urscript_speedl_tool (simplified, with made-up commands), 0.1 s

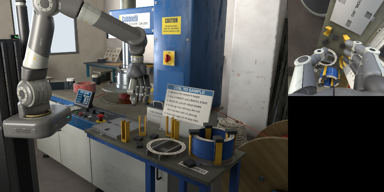R -32 293 1182, 0 100 0, 39 0 92, 49, tips 0 -37 176, 30 35 178, 0 35 178, -30 35 178. Base. Camera 496, 0 23 97, 100 1 0

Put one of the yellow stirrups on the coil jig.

speedl(in_tool([-0.111, 0.065, -0.001, -0.04, 0.01, -0.98]), a=5)
rq_move(151)
set_thumb([0.000, 0.000, 0.000])
set_index([0.000, 0.000, 0.000])
set_middle([0.000, 0.000, 0.000])
set_ring([0.000, 0.000, 0.000])
set_base([0.000, 0.000, 0.00])
